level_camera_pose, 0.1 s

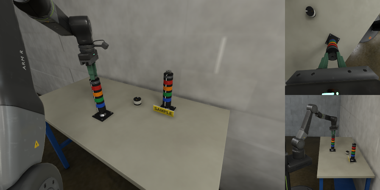R -255 234 626, 0 100 0, -2 0 -100, 27. Camera 481, -2 49 87, 100 4 0
R436558407500600500498500400027

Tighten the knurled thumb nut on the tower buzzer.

R436559407500600500474500404000
